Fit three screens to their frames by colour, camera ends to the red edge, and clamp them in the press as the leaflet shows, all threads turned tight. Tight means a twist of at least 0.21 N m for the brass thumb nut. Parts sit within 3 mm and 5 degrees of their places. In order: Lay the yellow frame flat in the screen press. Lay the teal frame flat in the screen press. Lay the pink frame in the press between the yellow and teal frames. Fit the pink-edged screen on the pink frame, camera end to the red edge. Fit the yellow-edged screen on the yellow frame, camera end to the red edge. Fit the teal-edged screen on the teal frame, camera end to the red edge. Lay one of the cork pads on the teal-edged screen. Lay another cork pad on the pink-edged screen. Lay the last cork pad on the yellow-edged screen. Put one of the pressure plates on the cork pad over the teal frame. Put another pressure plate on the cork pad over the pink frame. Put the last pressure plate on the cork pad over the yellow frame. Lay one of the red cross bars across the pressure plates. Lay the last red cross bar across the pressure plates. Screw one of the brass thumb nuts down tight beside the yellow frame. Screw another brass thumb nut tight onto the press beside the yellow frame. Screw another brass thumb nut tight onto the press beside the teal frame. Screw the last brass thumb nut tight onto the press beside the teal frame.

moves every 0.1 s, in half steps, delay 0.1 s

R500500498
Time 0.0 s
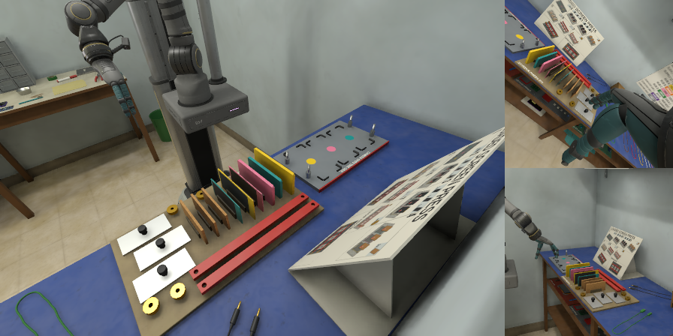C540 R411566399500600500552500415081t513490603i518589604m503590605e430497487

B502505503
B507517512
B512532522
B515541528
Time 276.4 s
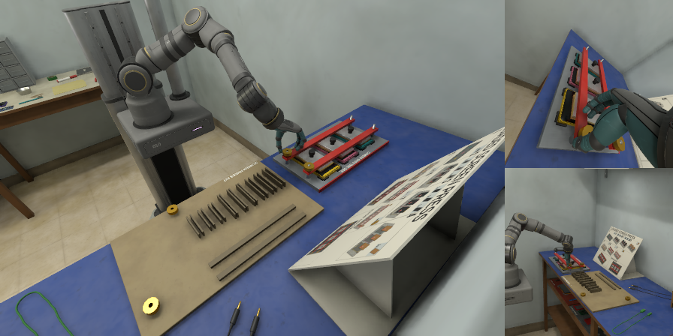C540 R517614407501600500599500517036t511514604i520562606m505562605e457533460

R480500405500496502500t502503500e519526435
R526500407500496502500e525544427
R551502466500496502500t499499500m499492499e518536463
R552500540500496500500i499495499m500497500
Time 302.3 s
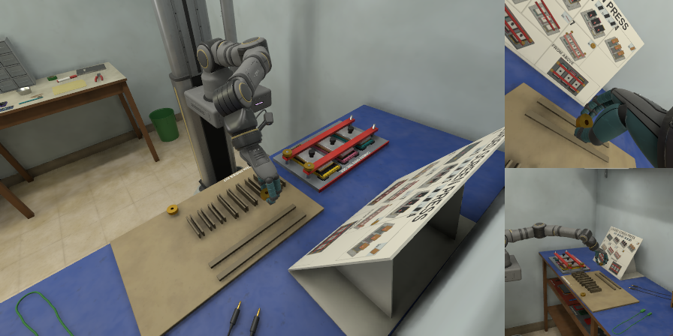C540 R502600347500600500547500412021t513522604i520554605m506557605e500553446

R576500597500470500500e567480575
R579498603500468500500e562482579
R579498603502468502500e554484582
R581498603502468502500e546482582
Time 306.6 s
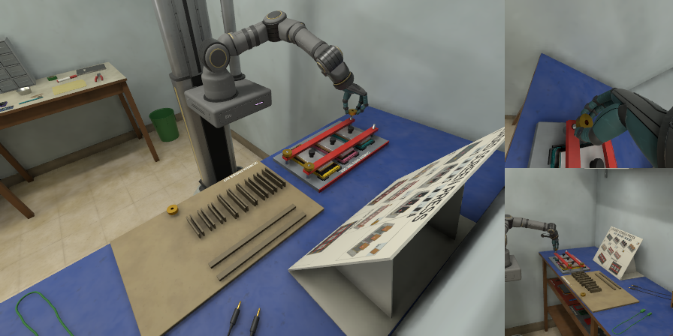C540 R582610448500600500600500498021t513522604i520554605m505556605e519549513

R498512498
R498510498
R498510498
R498510498
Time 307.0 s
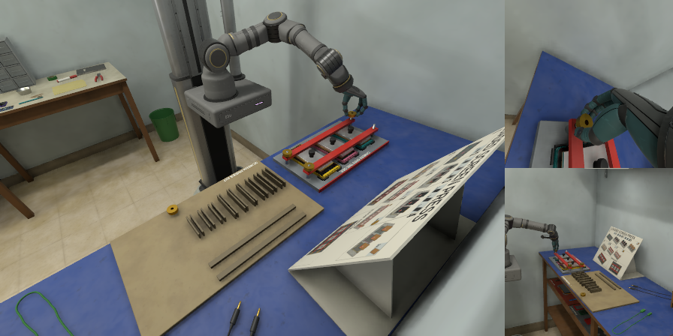C540 R582612448500600500600500498021t513522604i520554605m505557605e519550513

R500508498
hold
R498500498
hold
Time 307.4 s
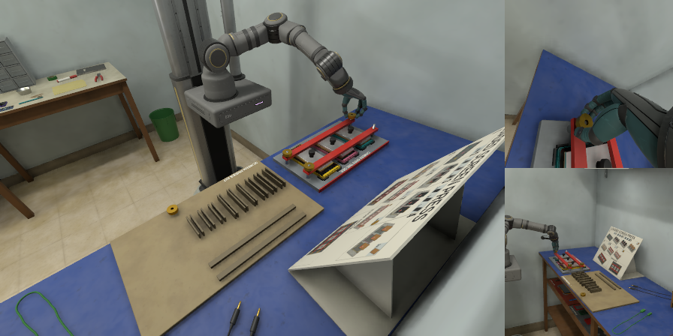C540 R582613448500600500600500498023t513521605i521555606m505557606e519550513

Rt499513497
hold
Rt500507498i499496499m500496499
R498502498t501500500i500499500m500499500
Rt500499500i500501500m500501500
Rt500498500i500502500m500502500
Rt500498500i500502500m500502500
Rt500497500i500503500m500503500
Rt500496500i500507500m500505500
Ri499505500m500503500
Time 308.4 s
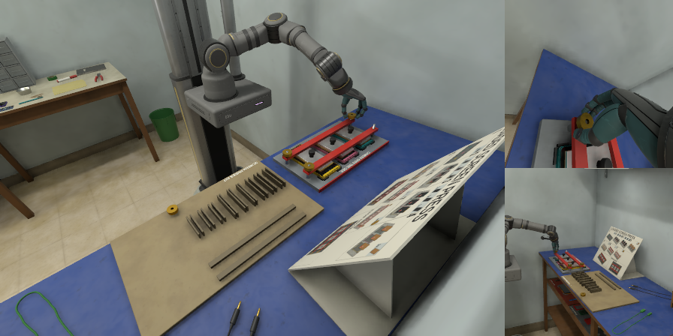C540 R581614448500600500600500498030t513518605i521559606m505561606e519550513

hold
hold
R500498494
R497500486502498500500
R507500486502496500500
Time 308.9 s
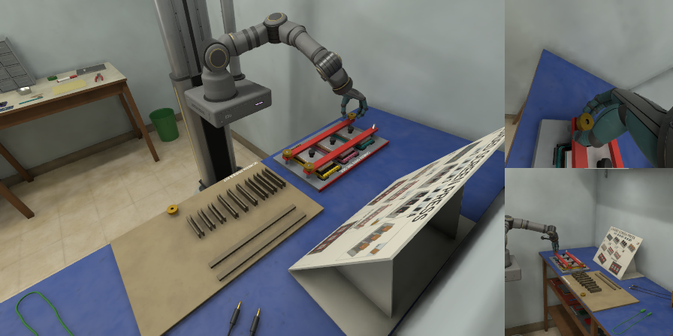C540 R582614448500600500600500498034t513516605i520563606m505563606e520550512

R526500501e506514490
R525498529500494500500
R505500566t500501500
R472500553500494500500
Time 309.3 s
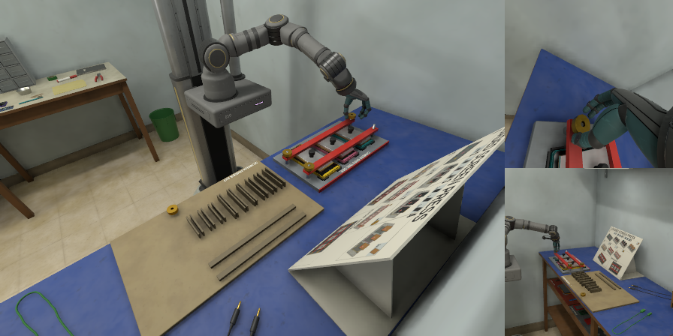C540 R584614449500600500600500501040t511510605i520563606m505563606e520551513

R442500497500496500500t501506500
R449498430500496500500t500502500e512500459
R491498398500496500500e526516417
R533500426500496502500e523522425
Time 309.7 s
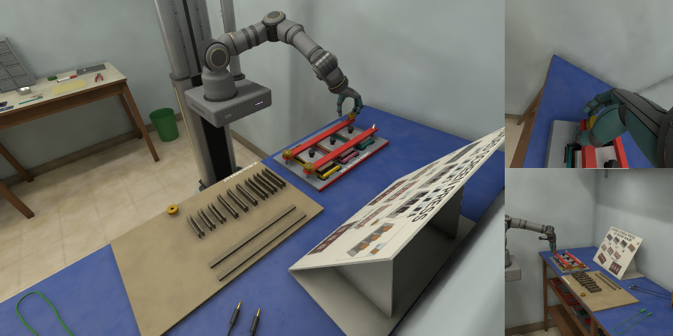C540 R578614449501600500600499505039t513517605i520564606m506571607e520550511

R558500491500496500500m499492498e509514472
R547500566i499496499m500498499e494504534
R506498600500496500500i500499500e479492577
R461498570500494500500
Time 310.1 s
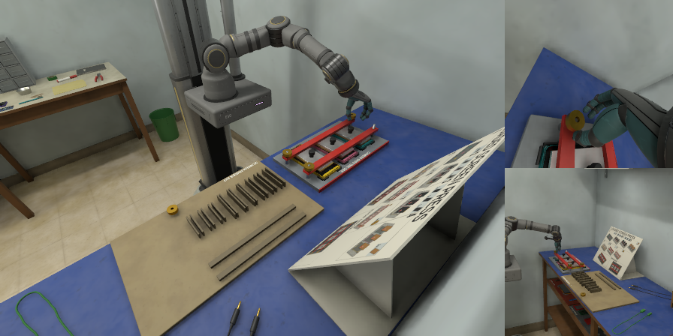C540 R585614448500600500600500506039t505510604i520562605m505562605e520552511

R438498501t509509500
R451500430500496500500t503504500
R495500396502496500500t501501500e524514411
R537500426500496500500e521520423
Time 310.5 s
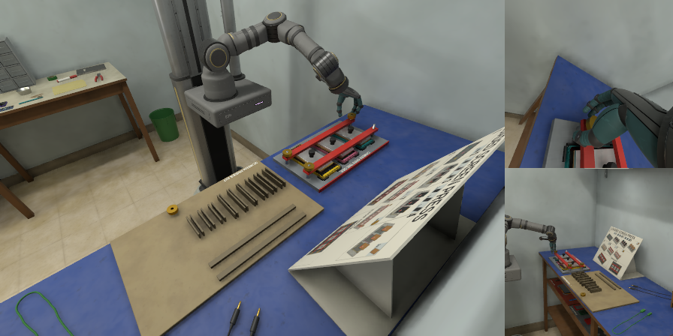C540 R578614449500600500599500510038t513517605i520564606m507571606e520550509

R556502496500496500500m499493499e509520476
R543500568i499496499m500498500
R501500602500496500500i500499500
R459498566500496500500m500501500
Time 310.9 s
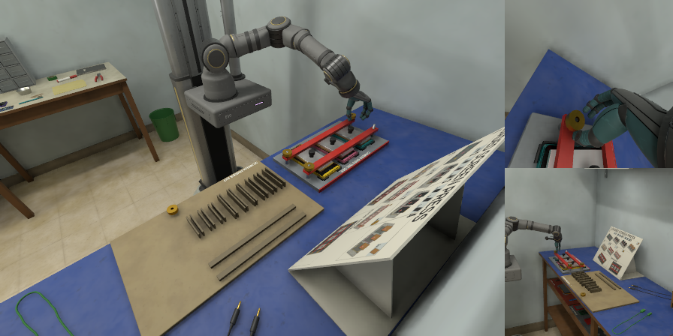C540 R585614448500600500599500512040t506510604i520562605m505562605e521551510

R438498497500494500500t508509500e493488516
R455498426t502504500e512504455
R499500398502496500500t500501500e524520409
R539500430500496500500m499494500
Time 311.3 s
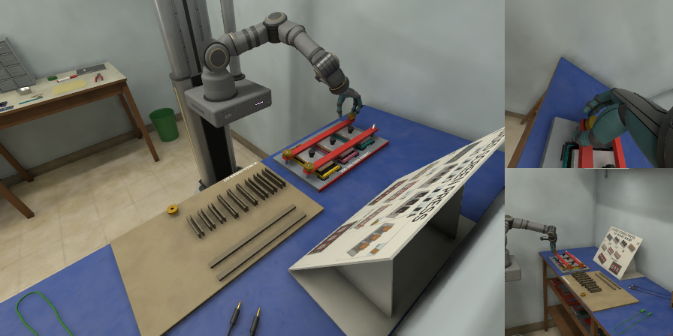C540 R578614448500600500599500516039t513516605i521564606m507571606e521551508

R556502500500496500500i498494499m499493499
R539500570500496500500m500498500
R495498602500496500500e480486585
R455498564500496500500e481484569
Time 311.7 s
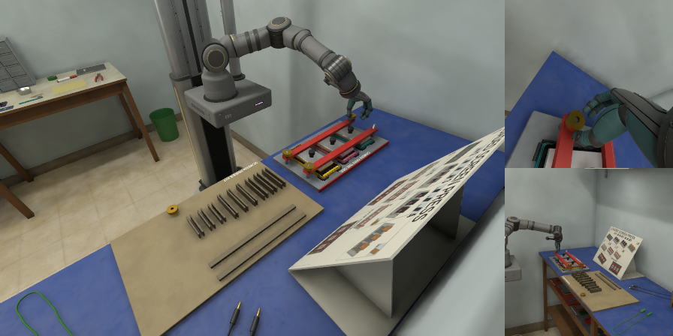C540 R585614448499600500598501518040t506510604i520562605m505562605e521551508

R440498493500494498500t508509500i500501500e495490514
R461500424500496500500t503504500e514504447
R505500396502496500500t501501500e522518405
R543500434500496502500
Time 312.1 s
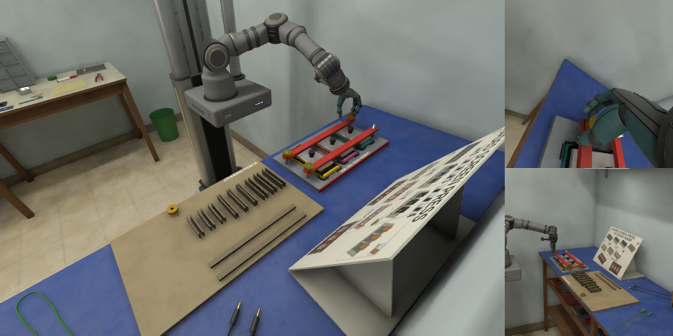C540 R578614448501600500597499522038t513516605i520564605m507570607e521551506

R556500504i499494500m499494499
R535498575500496500500i499496500
R488498601500496498500i500499500m500500499e482484587
R451500560500494498500m500501500
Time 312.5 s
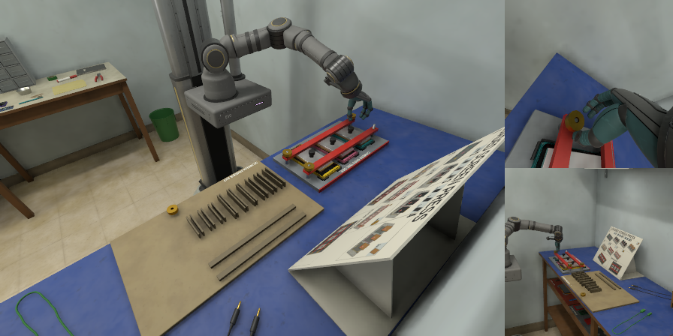C540 R585614448499600500597501524040t506510604i520562605m505562605e521551507

R439498489t508510500m500501500
R464500421500496500500t502504500
R512498399502496502500t500501500
R545500438500496502500m499495499e515526427
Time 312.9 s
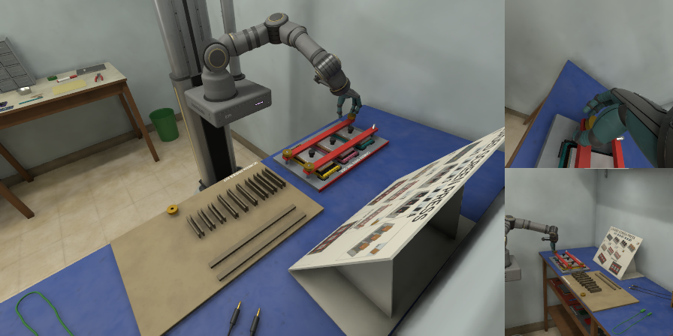C540 R578614448501600500596499528038t513517605i521564606m507570606e522551504

R554500508m499494499
R529500575500496498500i499496500m500498500
R484498599500494498500i500499500
R449500558
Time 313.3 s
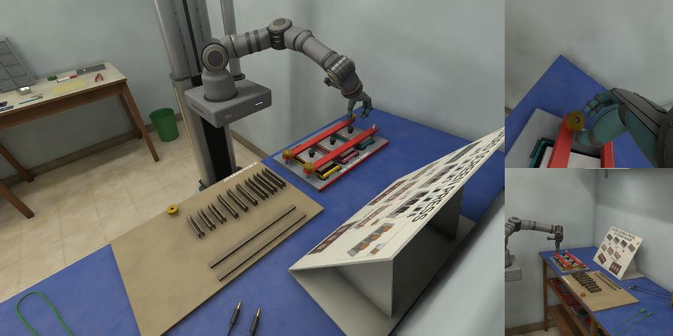C540 R585614449500600500596500529040t506510604i520562605m505562605e521551506

R441498487500494500500t508509500e496492508
R468500419t503504500e513512439
R518500399500496502500t501501500e518524403
R549502440500496502500e513524423
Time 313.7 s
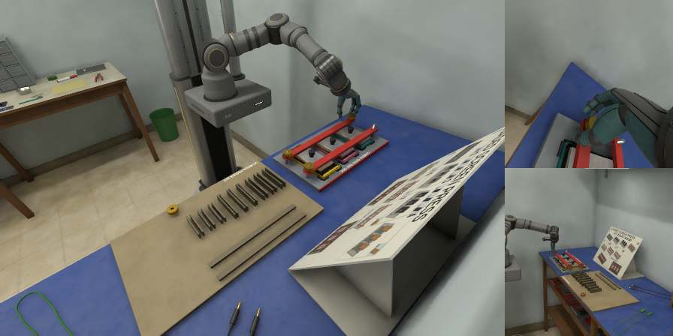C540 R578614448500600500594500533038t513516605i521564606m507570606e522551502

R555502512500496500500m499494499e503516488
R525498577500496498500t499500500i499497500m500499500
R476498597500496498500
R444498555500496500500t504503500
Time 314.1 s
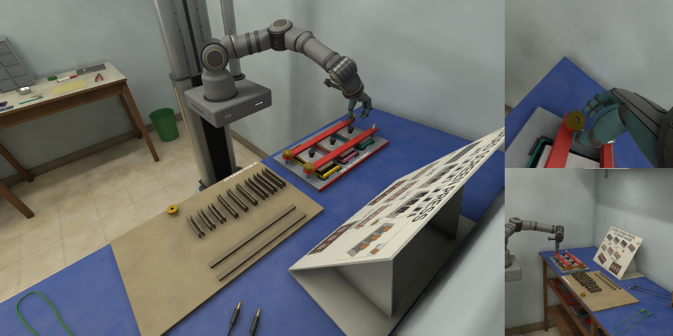C540 R585614449500600500594500535040t506510604i520563606m505562605e522552505

R441498483500494500500t508510500
R474500419t503504500e511510437
R524500401502496500500t501501500e516526399
R554500444500496500500e511526425
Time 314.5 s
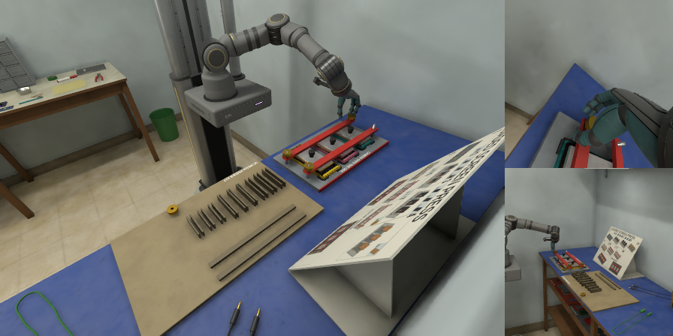C540 R578614448500600500592500539038t513517605i521564606m507570607e522552500

R553500516500496500500t499499500m499494499e504514490
R520498579500496500500m499498500
R472498597500496500500
R442498551500496500500t504503500m500501500
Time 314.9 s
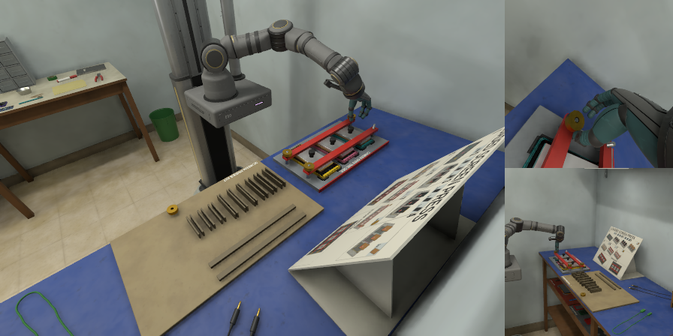C540 R585614449499600500591501541040t505510604i520563606m505562606e522552503

R443498479500494500500t508510500
R478500417t503504500e511512431
R528500403502496500500t501501500e513528397
R556502447500496500500m499495499
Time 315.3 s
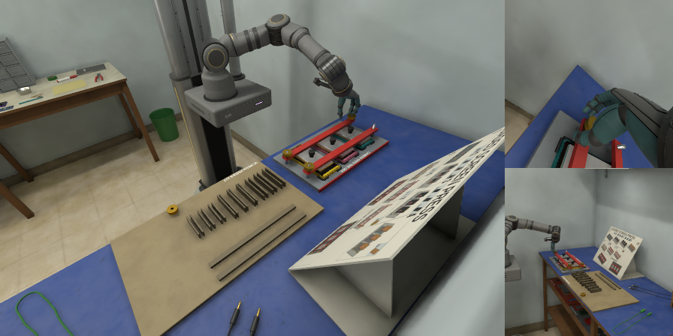C540 R579614447500600500590500544038t513517605i521564606m507570606e522552498

R551500520500496500500i498494499m499494499
R516500579m500498500
R466498596500496498500
R438498549500494498500e491482564
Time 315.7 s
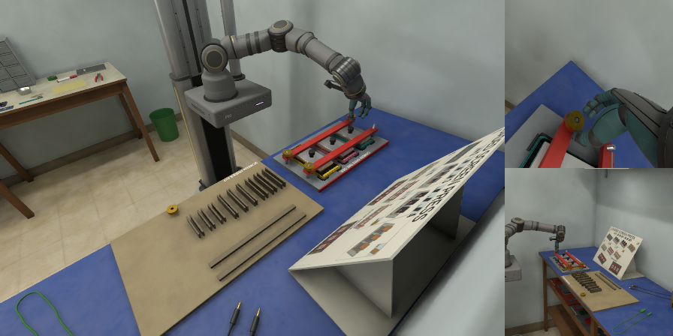C540 R585614449500600500589501546040t506510604i520562605m505562605e522552502

R445498476500494500500t507509500i500501500e500498498
R482500417500496502500t502504500e511518429
R536500402500496502500t500501500e511530393
R558500449500496500500
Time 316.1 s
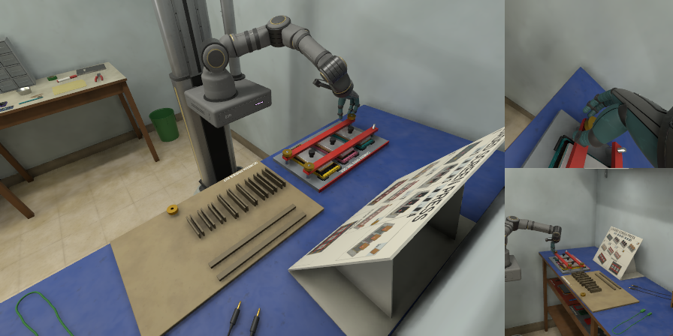C540 R579614447500600500587500549038t513516605i520564605m507569607e523553497

R551500522500496500500i499494500m499495499
R519500565
R482498545i500499500
R466498508
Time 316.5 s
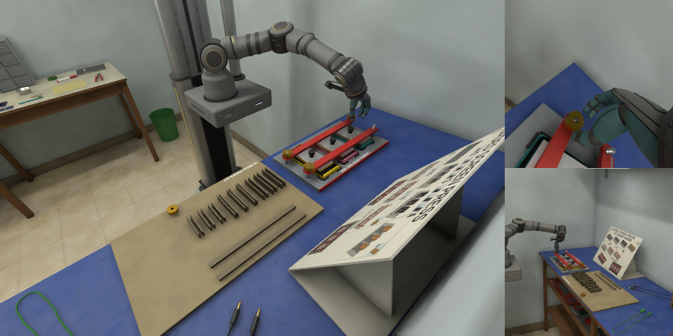C540 R586614448500600500586501551038t507511604i520562605m505562605e523553498

R472498493t508506500
Rt505505500
Rt502502500
Rt499500500
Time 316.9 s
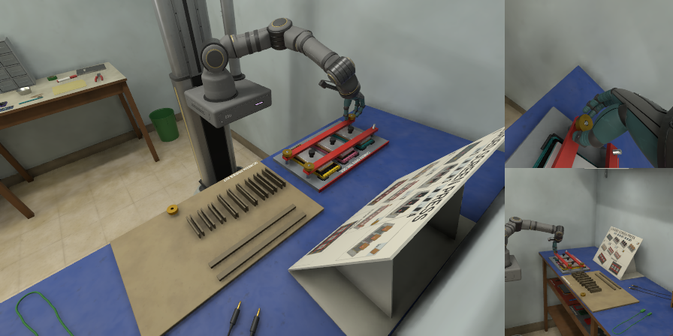C540 R581614448500600500586500551033t514517605i520562605m505562605e522552499

Rt499499500
R502500494
R505500486
R512500491
R521500511
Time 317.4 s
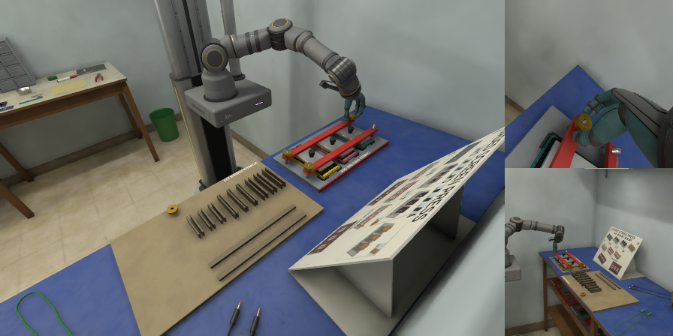C540 R582614447500600500586500551034t513516605i520562605m505562605e523553497

R506498540
R471498559e491486568
R449498534t502506500e492486554
R453498470t503507499e500496494
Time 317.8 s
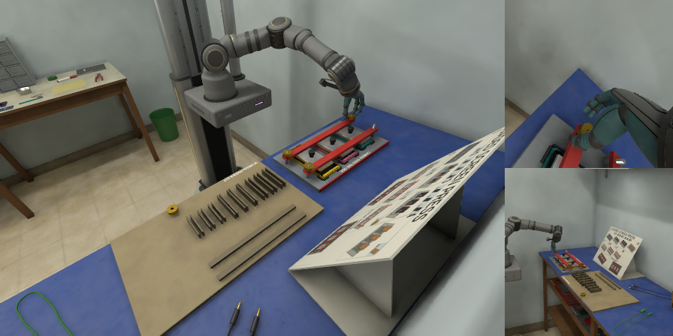C540 R580614454500600500586500551036t512514605i520562605m505562605e522551505

R488500416t501502500e509514430
R538500404e509530395
R560500451m499495499
R549502524m499495499
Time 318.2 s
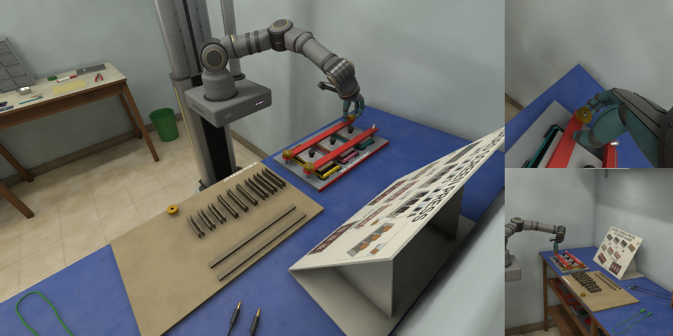C540 R583614442499600500586500551036t513516605i521565605m506563606e523555492

R512500584
R460498594
R436498545m500501500
R445498472t508510500
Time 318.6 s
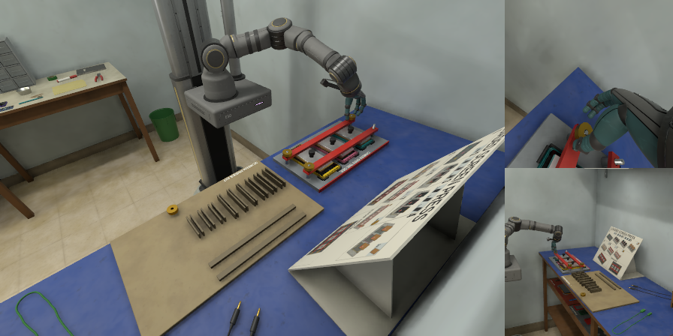C540 R580614454500600500586500551037t511513605i520563605m505562605e521551504

R486500417t502504500e509516432
R538500404e510534399
R560500453t499500500m499495499
R549500524m500494499
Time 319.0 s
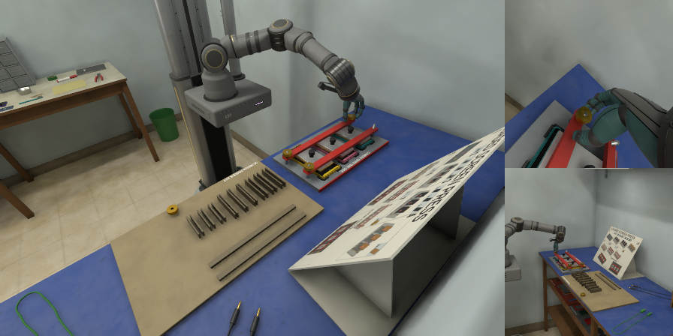C540 R583614442499600500586500551036t513516605i521565605m505564605e523555492

R510498582i499497500m500498500
R460498592i500499500
R446498550t505503500
R476498491t509509500
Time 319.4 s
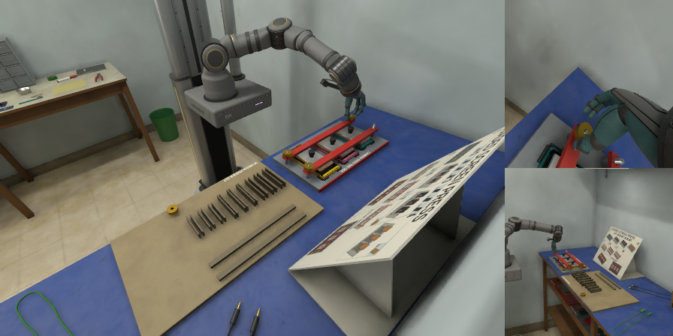C540 R581614455500600500586500551037t510513605i520562605m505562605e522551504

R504500450t503504500
R514500453t500501500
hold
hold
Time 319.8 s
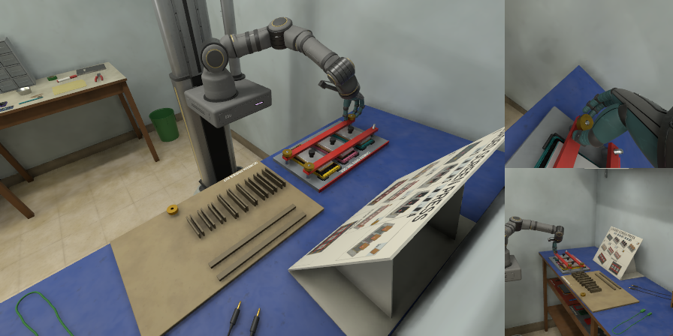C540 R582615448500600500586500551033t513516605i520562605m505562605e522552498

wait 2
Rt500505500i500495500m500495500
hold
Rt500505500i500495500m500495500
R498498498500502500500i500495500m500495500
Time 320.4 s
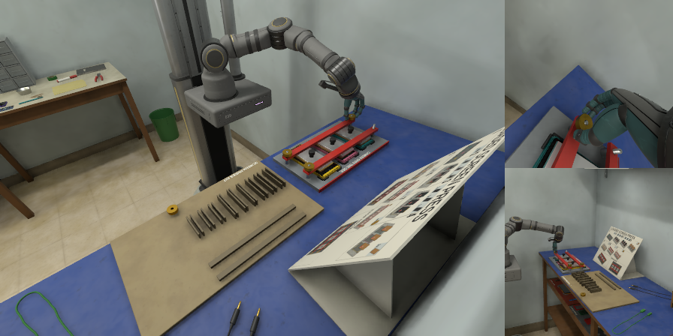C540 R582614448500600500586500551026t513520605i520558605m505558605e522552498

Rt500500499i500495500m500499500
R500500498500504500500i500495500
R498500498500506500500t500507498i499498499m500496498
R498500498500510500500t501517496i499494498m500492497e501506512
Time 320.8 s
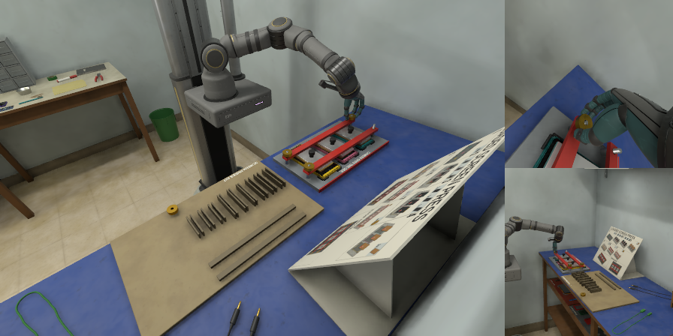C540 R582614448500600500587500550025t513519604i521555606m505558606e522552499

R498498498500516500500t502520495i498492497m500490496
R500498498500524500500
R500498498500532500500m499490496
R500498498500540500500
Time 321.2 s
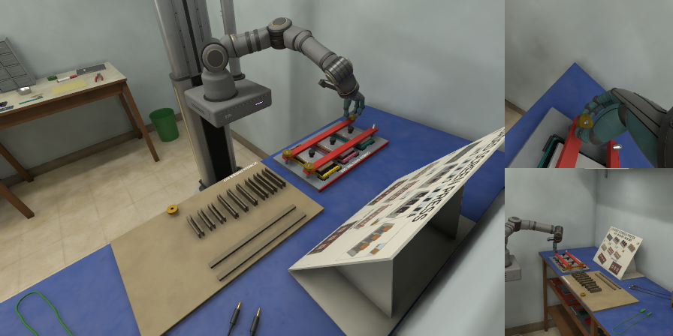C540 R582615448500600500592500540021t513522604i520555605m506557605e522552502

R498498498500544500500t502519494i499491497m499490496
R498498498500546500500
R498498498500546500500t502520494m500489496
R498498498500546500500e490502542
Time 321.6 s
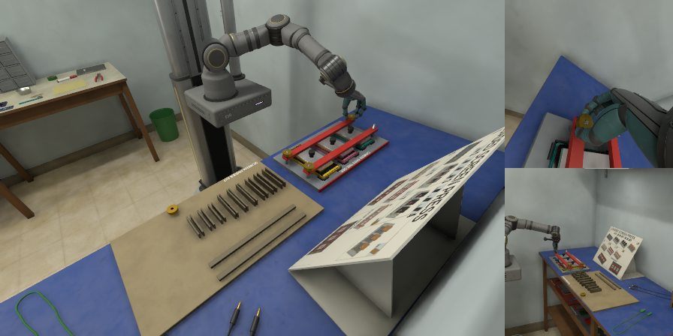C540 R582615448500600501599500515021t513522604i520554605m505557605e521550509

R498498498500546500500t502521493i498491497
R498498498500546500500
R498498498500542500500t503523492i498489497m499487495
R498498498498538500500t504524491i498488496m499486494
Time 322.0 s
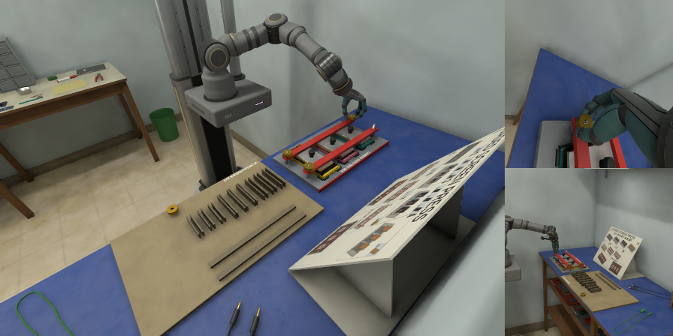C540 R582615448500600501599500487021t512523604i520555605m506557605e519550516

R498498498498536500500
R498498498498536500500
R498498498500536500500e491510526
R498498498500534500500
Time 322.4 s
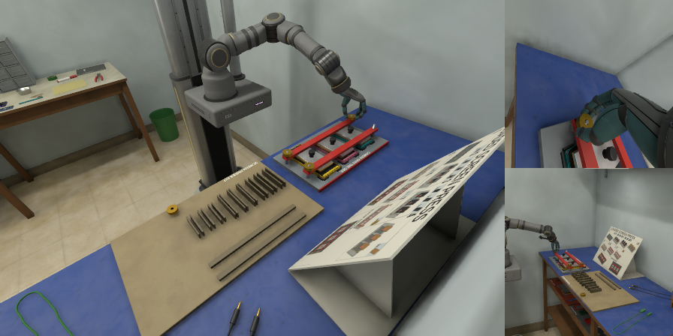C540 R582615448500600500594500466021t511523604i521554605m506558605e517551520

R498498498500534500500
R498498496500534500500
R498498496500524500500
Rt508524491m498484493
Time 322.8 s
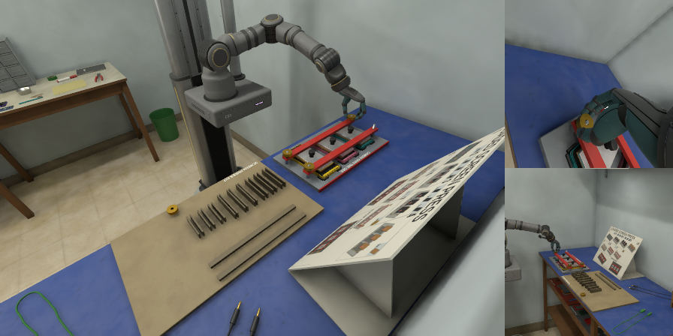C540 R582615448500600500585500448021t510523604i521554605m507558605e516552524

R496498496
hold
hold
R496498496500514500500
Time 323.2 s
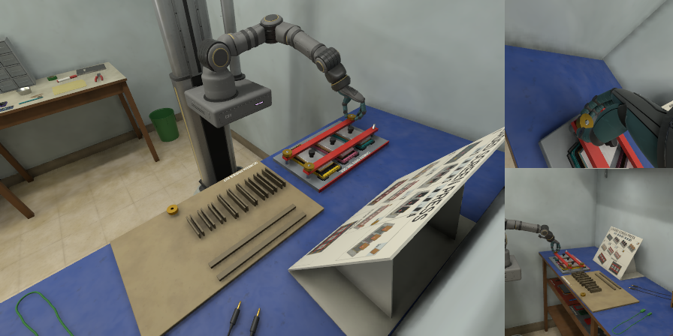C540 R582615448500600500584500446021t510523604i521554605m506558605e516552524

R496498496500524500500t509524491m499484494
R496498496500534500500
R496498496500534500500
R496498496500524500500
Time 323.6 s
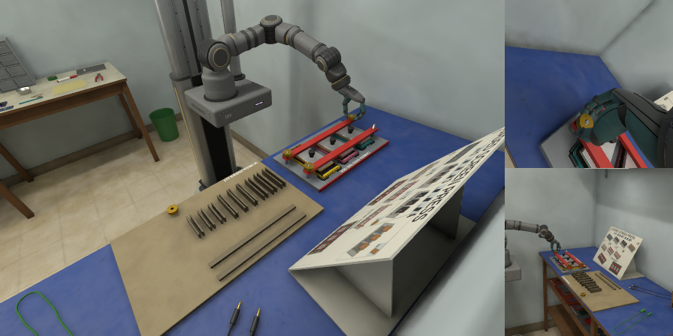C540 R582615448500600500576500435021t510523604i521554605m506558606e515554526

hold
hold
Rt511524491
hold
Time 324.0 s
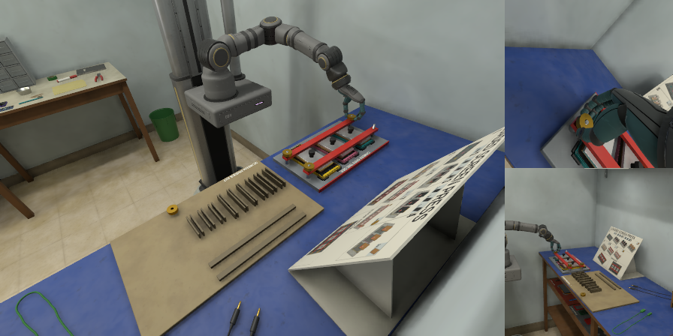C540 R582614448501600500571500430021t510523604i521554605m506558606e515554526

R498498498500500500500
hold
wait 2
R498498498500500500500t512525491m498483493
hold
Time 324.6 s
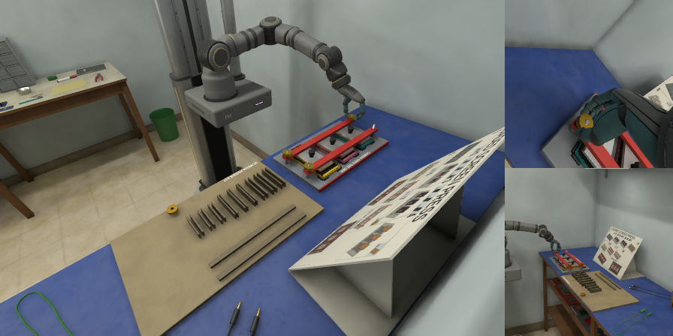C540 R582614448501600500572499430021t511523604i521554605m506558606e515554526

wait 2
Rt511524491i497488496m500486494
Rt506512497i498494498m500493497
R496498498500506502500t500499500i500501500m501500500
Rm500501500
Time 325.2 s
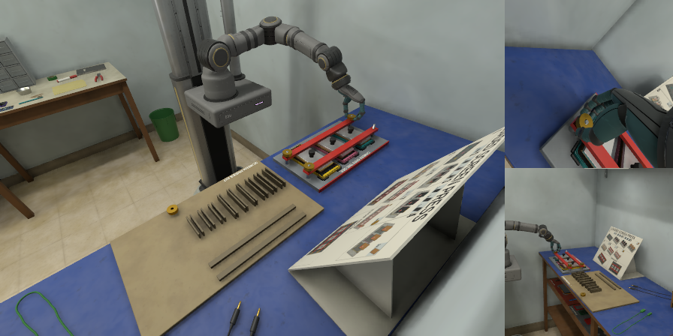C540 R582614448501600500572500431022t511522604i522555605m505558606e515554526

Rt500498500i500502500m500501500
Rt501498500i500502500m499501500
Rt501497500i499502500m500503500
Rt501493500i500508500m500508500
